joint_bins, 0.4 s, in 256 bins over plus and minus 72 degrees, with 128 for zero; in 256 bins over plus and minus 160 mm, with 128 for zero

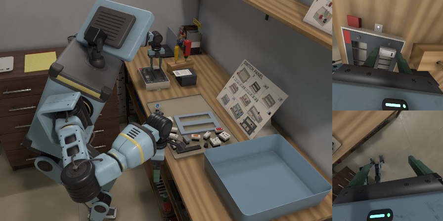R joints 129 72 -91 124 -80 97 -127, 401 -334 193, 0 0 -100, 0 -100 0, 110. L joints 116 97 -98 74 92 -81 86, 320 737 74, 0 1 -100, 94 33 1, 51. Torso joints 401. Base. Camera 435 -1109 1027, -1 81 -59, 100 4 4

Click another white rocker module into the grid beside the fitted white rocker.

128 128 128 128 128 128 128 255 131 132 143 146 123 110 122 121 128 128 128 128
